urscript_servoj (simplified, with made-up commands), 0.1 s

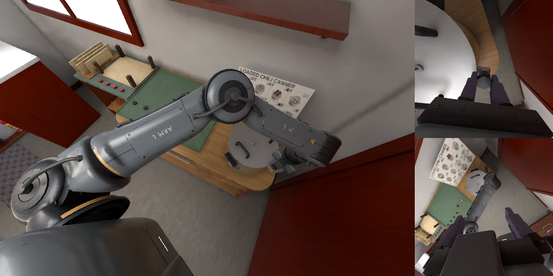R joints 153 1 -138 52 74 110 -54, 450 -13 745, 16 11 -98, -31 -94 -16, 94. L joints 102 -9 -126 65 -59 26 -26, 545 -40 177, 0 0 -100, -23 -97 0, 30. Torso joints 766. Base. Head 47 63. Camera 203 46 790, 31 33 -89, 73 -68 0
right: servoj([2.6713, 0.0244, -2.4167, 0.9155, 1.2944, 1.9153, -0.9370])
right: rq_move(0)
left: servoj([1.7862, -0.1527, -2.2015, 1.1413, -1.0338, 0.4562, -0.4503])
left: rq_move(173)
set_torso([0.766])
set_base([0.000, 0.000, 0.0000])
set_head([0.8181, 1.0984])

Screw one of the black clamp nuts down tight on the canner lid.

right: servoj([2.6714, 0.0249, -2.4159, 0.9156, 1.2930, 1.9159, -0.9380])
left: servoj([1.7897, -0.1518, -2.2097, 1.1530, -1.0201, 0.4562, -0.9003])
left: rq_move(254)
set_base([0.000, 0.000, 0.0001])
